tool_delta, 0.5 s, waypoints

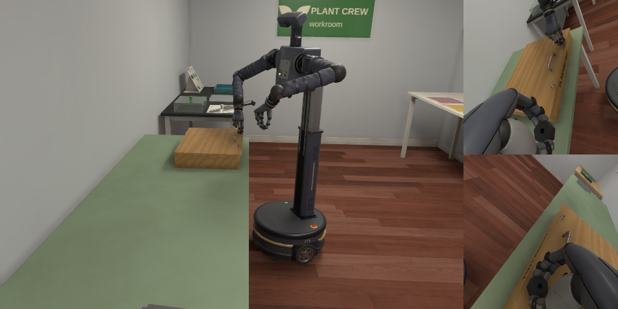R 69 670 2385, 1 100 0, 1 0 -100, 25, tips 13 25 124, 24 65 125, 5 67 125, -10 43 56, -22 42 51. L 180 505 1910, 0 100 0, 60 0 -80, 26, tips 15 -25 124, 23 -66 125, 7 -66 125, -10 -43 56, -22 -42 51. Base. Camera 1588, 1 33 94, 100 -2 0

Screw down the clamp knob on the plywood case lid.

R500501500500499564485t505520494i498491497m500490496r500500500l501500500 L501500500500500500485t501480494i499508498m499512495r500500500l501501501 B500500500
